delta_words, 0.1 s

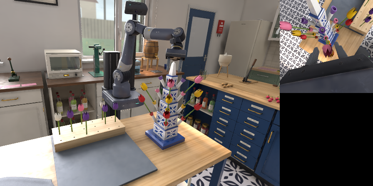R 200 181 926, -14 84 -52, -97 -1 24, 52. Base. Camera 553, 2 34 94, 100 -5 0

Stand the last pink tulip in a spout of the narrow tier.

R right 2 up 24 away 17 tipaway 0 B500500500
